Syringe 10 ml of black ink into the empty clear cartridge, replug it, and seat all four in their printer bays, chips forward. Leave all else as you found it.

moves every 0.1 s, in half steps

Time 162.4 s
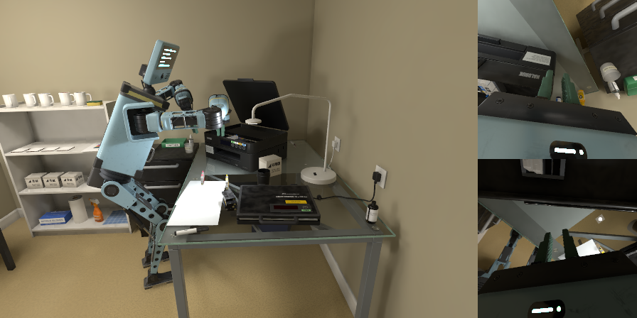C520 R463606640500600500590500456021e462564566 L418611685522595522429500571019e381539743

R453528390500474500505
R453534390498474500500
R453538392498474502500
R454546394498474502500e467518393
R456552396498474500500e460516393
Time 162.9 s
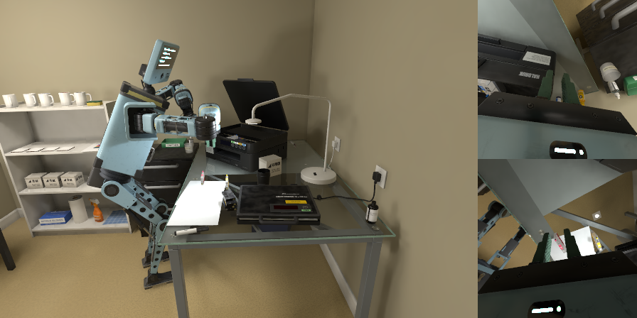C520 R451617611501600500598499479026e457569537 L418611685522595522429500571019e381538743

R458558400500474500500e450520396
R458564404500476502500e444518401
R464568415498476502500
R469570427498476500500
R479554450500482500500
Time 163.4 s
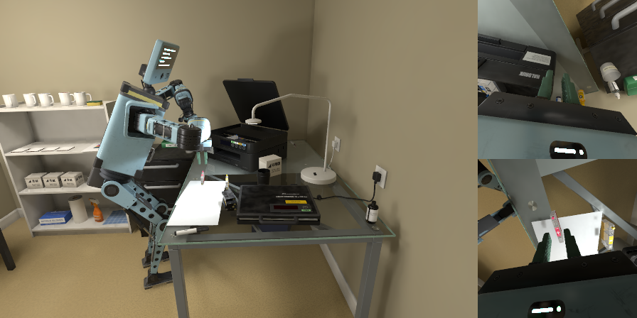C520 R442633590500600500600500499026e443574512 L418611685522595522429500571019e381538743

R487538469500490500500
R495520486
R499508494
R500502498
hold
